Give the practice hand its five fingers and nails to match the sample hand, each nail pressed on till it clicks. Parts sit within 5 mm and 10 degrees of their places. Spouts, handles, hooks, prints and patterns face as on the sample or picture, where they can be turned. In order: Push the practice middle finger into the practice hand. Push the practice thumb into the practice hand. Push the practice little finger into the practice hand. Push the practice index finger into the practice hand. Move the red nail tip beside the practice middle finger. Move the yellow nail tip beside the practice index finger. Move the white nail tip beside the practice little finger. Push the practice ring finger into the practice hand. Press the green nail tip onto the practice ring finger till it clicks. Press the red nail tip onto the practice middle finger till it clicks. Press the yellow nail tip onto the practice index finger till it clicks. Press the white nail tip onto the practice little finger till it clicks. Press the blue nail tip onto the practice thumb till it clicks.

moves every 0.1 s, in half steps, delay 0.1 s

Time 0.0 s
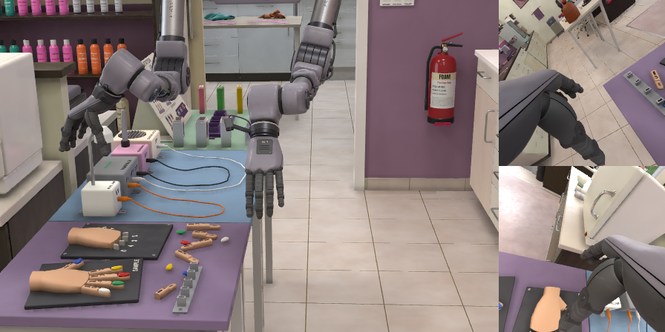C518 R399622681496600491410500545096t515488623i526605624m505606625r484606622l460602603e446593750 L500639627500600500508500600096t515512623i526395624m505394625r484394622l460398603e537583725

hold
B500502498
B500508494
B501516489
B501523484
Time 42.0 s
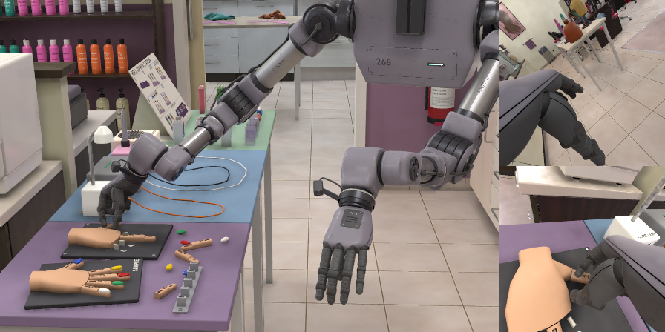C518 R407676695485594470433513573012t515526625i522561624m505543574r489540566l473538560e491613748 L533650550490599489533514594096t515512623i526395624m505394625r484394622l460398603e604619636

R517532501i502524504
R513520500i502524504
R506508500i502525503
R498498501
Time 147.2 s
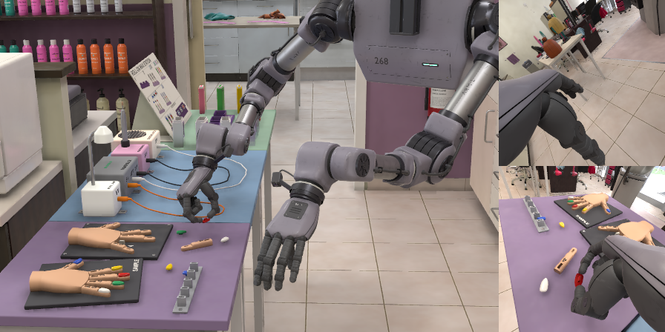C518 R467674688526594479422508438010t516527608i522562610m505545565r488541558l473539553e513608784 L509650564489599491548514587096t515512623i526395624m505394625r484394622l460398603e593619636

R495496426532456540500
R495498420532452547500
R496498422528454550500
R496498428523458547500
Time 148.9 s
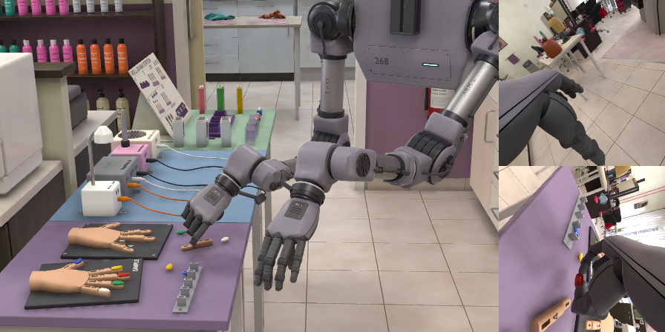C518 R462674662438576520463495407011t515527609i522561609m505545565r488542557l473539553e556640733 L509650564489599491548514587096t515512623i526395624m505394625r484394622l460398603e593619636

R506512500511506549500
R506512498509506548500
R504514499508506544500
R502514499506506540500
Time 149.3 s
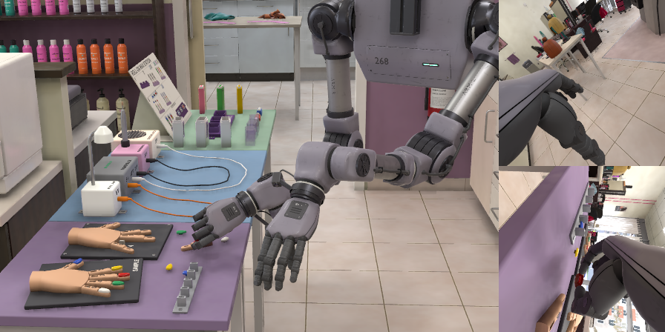C518 R463676662417548529461489408011t515527609i522561609m505545565r488542557l473539553e558640734 L509650564489599491548514587096t515512623i526395624m505394625r484394622l460398603e593619636

R502512499505504534500
R500514500502502520500
R500516500501500510500
R499516498
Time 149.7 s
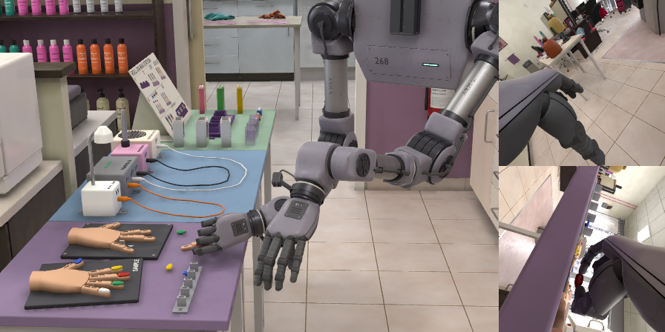C518 R463678662410529533461484409011t515527609i522561609m505545565r488542557l473539553e555640733 L509650564489599491548514587096t515512623i526395624m505394625r484394622l460398603e593619636

R500516500
hold
hold
R500500500
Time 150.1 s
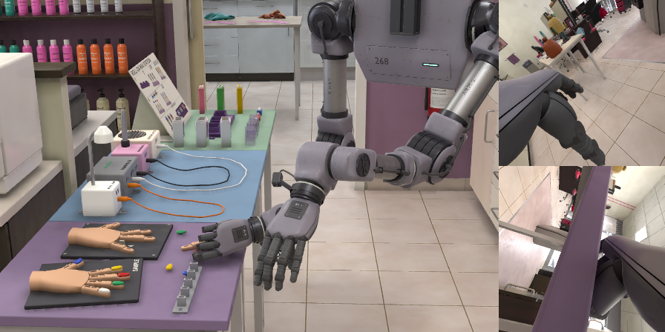C518 R463681662410528533462484409011t515527609i522561609m505545565r488542557l473539553e554640733 L509650564489599491548514587096t515512623i526395624m505394625r484394622l460398603e593619636

hold
hold
R502502499
R506504498
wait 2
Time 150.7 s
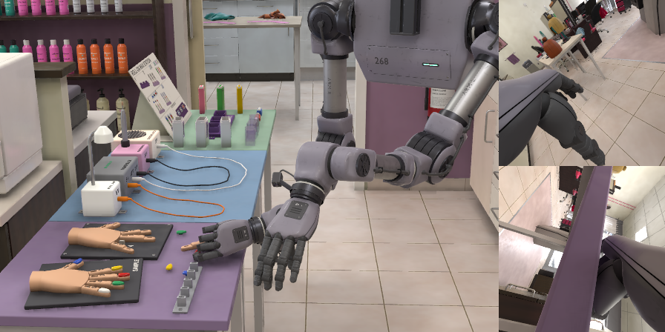C518 R464681662410528533462484409011t515527609i522561609m505545565r488542557l473539553e554640733 L509650564489599491548514587096t515512623i526395624m505394625r484394622l460398603e593619636

hold
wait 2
R503502501
R506504500
hold
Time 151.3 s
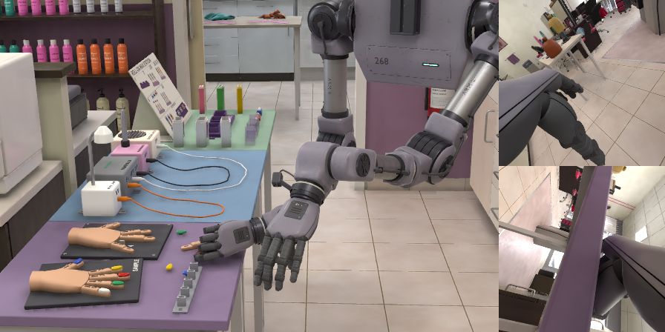C518 R465682662410528533462483409011t515527609i522561609m505545565r488542557l473539553e555640733 L509650564489599491548514587096t515512623i526395624m505394625r484394622l460398603e593619636

hold
Rt502504499i500497499r500500501
Rt502503499i500498499m500500502r500499502l500500501
hold
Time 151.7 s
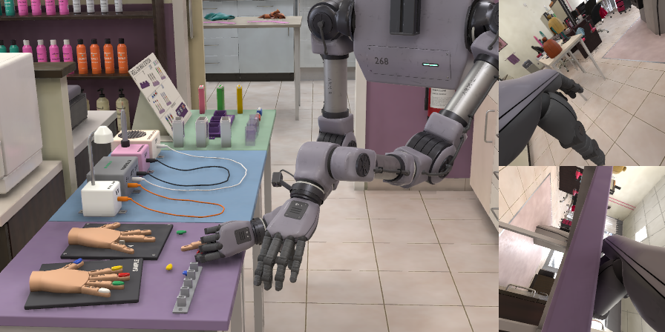C518 R465682662410528533462484409011t515527609i522561609m505544565r488542558l473539553e555640733 L509650564489599491548514587096t515512623i526395624m505394625r484394622l460398603e593619636

R504504501m500499502r500499502l500500502
R506504500
hold
hold
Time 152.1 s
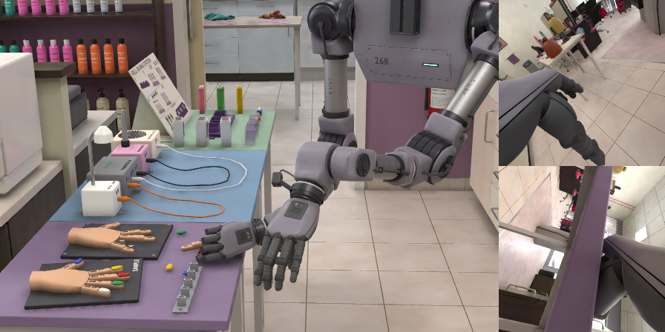C518 R466682662410528533462484409010t515527609i522562609m505544567r488541560l473539555e555640733 L509650564489599491548514587096t515512623i526395624m505394625r484394622l460398603e593619636

hold
R504502501t501505498i500496498
R506502500l500500499
R508502499i500495498m500501499r500501499
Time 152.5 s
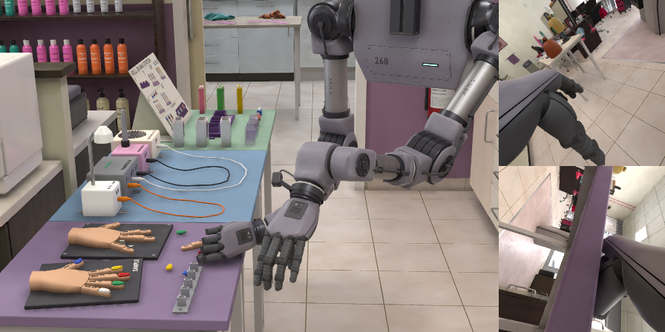C518 R466682662410528533462484409010t515527609i522562609m505544567r488541560l473539554e556640733 L509650564489599491548514587096t515512623i526395624m505394625r484394622l460398603e593619636

Rm500501498l500500498
R504502499r500501498
hold
Rm500500499
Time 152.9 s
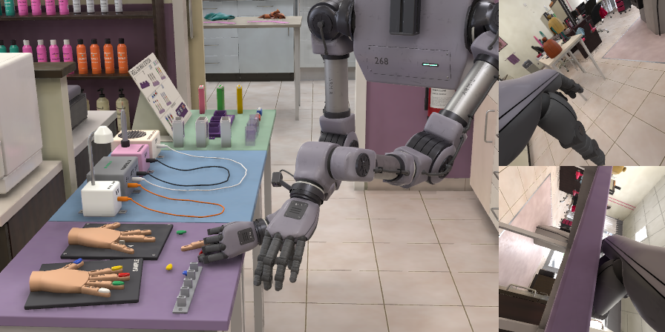C518 R467682662410528533462484409011t515527609i522562610m505545565r488542558l473539553e556640733 L509650564489599491548514587096t515512623i526395624m505394625r484394622l460398603e593619636

hold
Rt501504499i500496498
Rt500501500i500499500
Rt500499500i500501500m500500501
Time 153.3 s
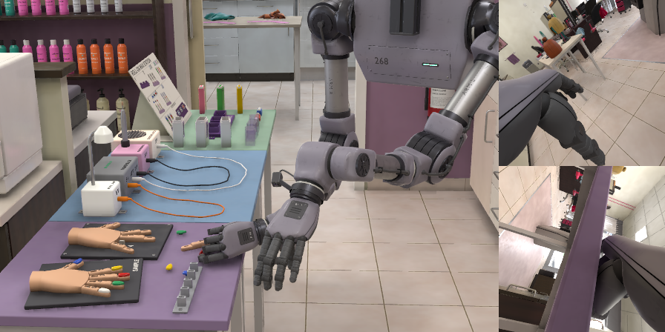C518 R467682662410528533462484409011t515527609i522562610m505545564r488542558l473539553e556640733 L509650564489599491548514587096t515512623i526395624m505394625r484394622l460398603e593619636

hold
Rt500498500i500502500
Ri500502500
Rt500496500i500504500
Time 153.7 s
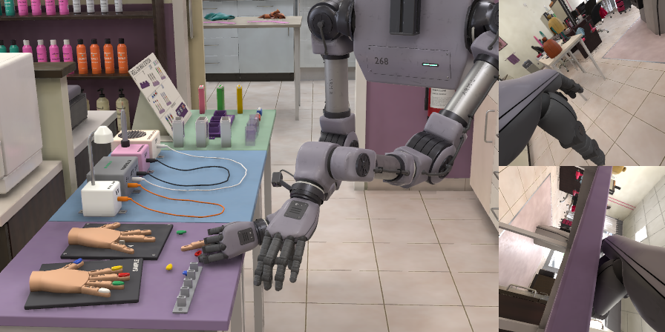C518 R467682662410528533462483409012t514526609i522563609m505545565r488542558l473539553e556640733 L509650564489599491548514587096t515512623i526395624m505394625r484394622l460398603e593619636

Rt501494500i501506500
Rt501494500i501506501
Rt501495500i500505501
hold
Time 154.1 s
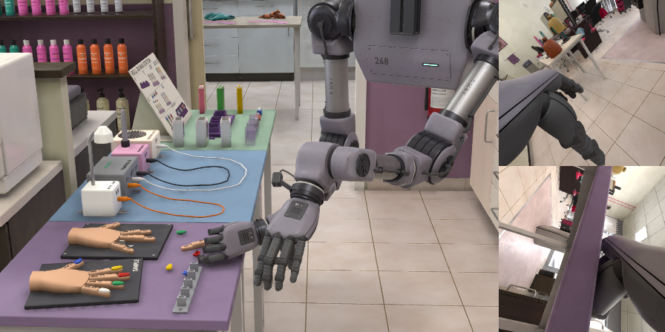C518 R467682661410528533462484409021t514520608i523569610m505545565r488542558l473539553e556640733 L509650564489599491548514587096t515512623i526395624m505394625r484394622l460398603e593619636

Rt502503500i500501500m500499509r500498509l500498507
Ri500497499m500499508r500498508
Rt502505499i500495498m500500503r500499503l500500503
Rm500500497r500500497l500500498
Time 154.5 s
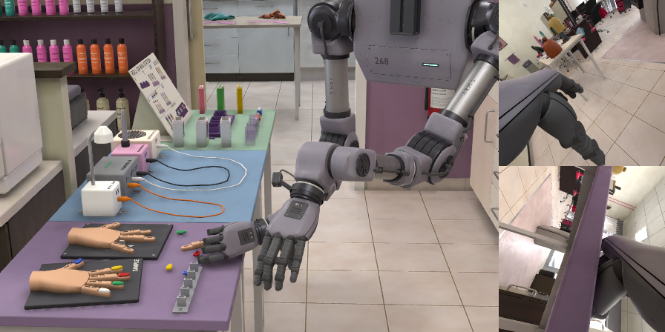C518 R467682662410528533462484409018t514522608i523567609m505544572r489540565l473537558e556640733 L509650564489599491548514587096t515512623i526395624m505394625r484394622l460398603e593619636

R502502499t502503499r500500497
R506500500t501503500m500500497r500500497l500500498
R512496498m500500497r500500497l500500498
R512486498i500501500r500501498l500501498
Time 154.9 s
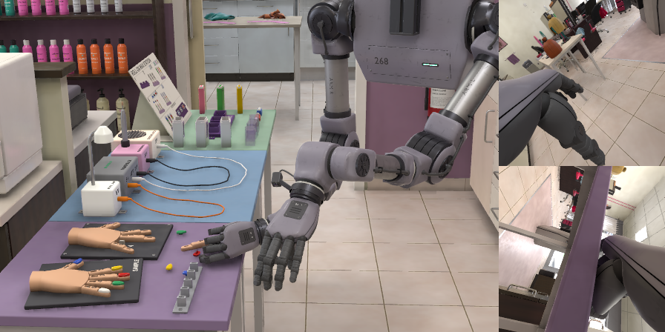C518 R468682662410528533462484409013t515526608i523565608m505544568r489540560l473538555e557640733 L509650564489599491548514587096t515512623i526395624m505394625r484394622l460398603e593619636

R510474499i500502501
R504466499499500496500t500498501i500504502m500500506r500499506l500500505
R500466500499498490500r500499506
R498480501499498490500m500500506r500499506
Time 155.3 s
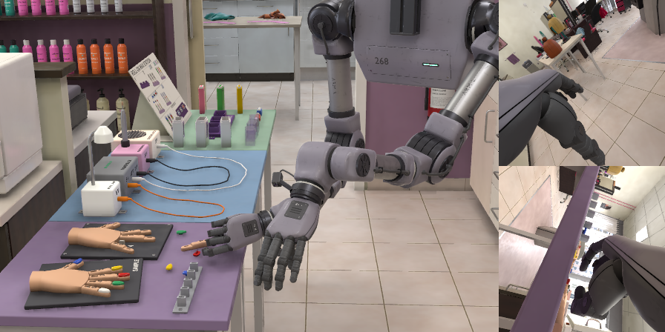C518 R469676661411532532462485409015t515525608i523568610m505543572r489540564l473538558e561640734 L509650564489599491548514587096t515512623i526395624m505394625r484394622l460398603e593619636

Rt500499500r500500502
hold
R500500500500500500500
R496498501498498488500
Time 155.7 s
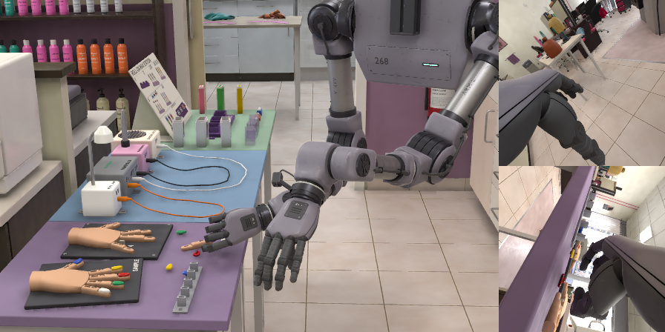C518 R469675661411534532462485409016t515524608i523569610m505543574r489540566l473538559e562640734 L509650564489599491548514587096t515512623i526395624m505394625r484394622l460398603e593619636

R490494503495496472500
R489492504493494464500
R487492504492494461500
R487494504490494457500
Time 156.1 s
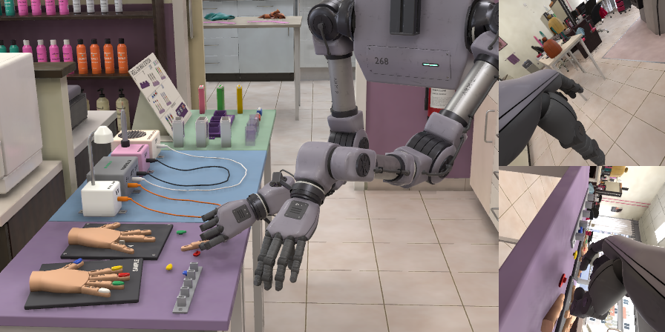C518 R467675662421556526462490408016t515524608i523569610m505543574r489540566l473538559e563640734 L509650564489599491548514587096t515512623i526395624m505394625r484394622l460398603e593619636

R486496502489494459500
R486498502489494459500
R488498502490496457500
R487496500490496457500
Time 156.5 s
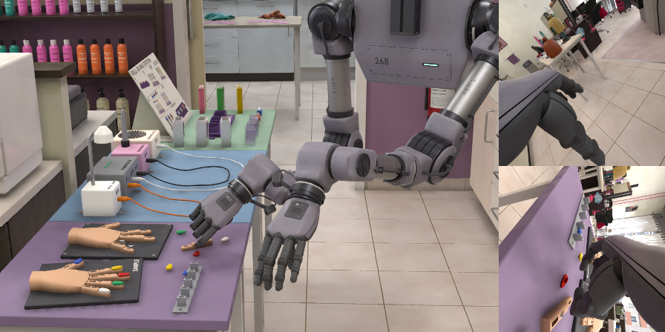C518 R465675662442579517464494407016t515524608i523569610m505543574r489540566l473538559e556640734 L509650564489599491548514587096t515512623i526395624m505394625r484394622l460398603e593619636

R486496502489496457500
R487498504489496457500
R487498504488496456500
R486496502486498456500
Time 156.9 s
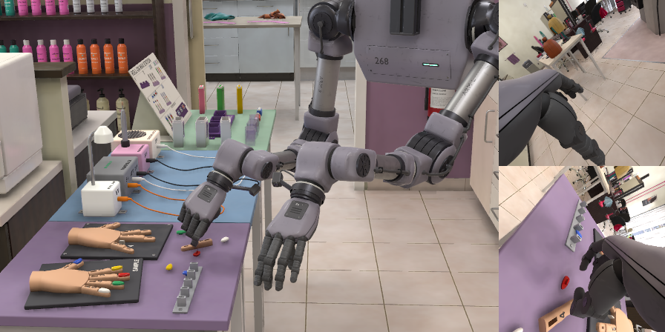C518 R463675663469595508466497406016t515524608i523569610m505543574r489540566l473538559e538639741 L509650564489599491548514587096t515512623i526395624m505394625r484394622l460398603e593619636

R486496502487498458500
R489498504490498463500
R490498503492500467500
R494500500493500479500
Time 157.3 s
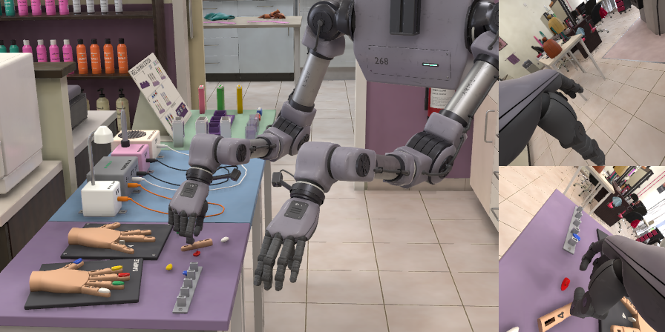C518 R462675663496600500466499406016t515524608i523569610m505543574r489540566l473538559e522633748 L509650564489599491548514587096t515512623i526395624m505394625r484394622l460398603e593619636

hold
hold
R502500499498512501500t500501500i500499500
R501498502500528500500t500504500i499495500
